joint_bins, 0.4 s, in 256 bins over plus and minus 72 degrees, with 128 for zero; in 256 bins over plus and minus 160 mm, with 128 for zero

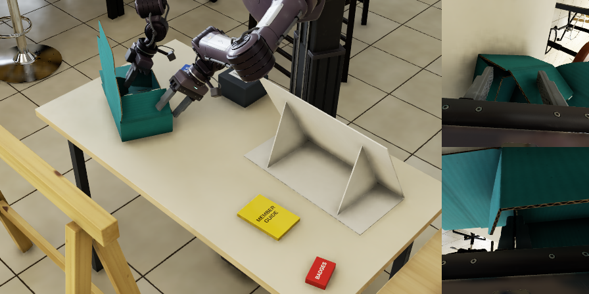R joints 82 30 -114 103 -51 -42 156, 509 -88 43, 52 1 -85, 0 100 1, 2. L joints 79 47 -116 128 -50 -69 80, 430 151 90, 70 4 -71, 68 26 68, 65. Torso joints 740. Base. Camera 747 1657 1240, -23 -73 -65, -95 30 0

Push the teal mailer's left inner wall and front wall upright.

128 128 128 128 128 128 128 0 127 128 129 128 128 127 128 150 128 128 128 128
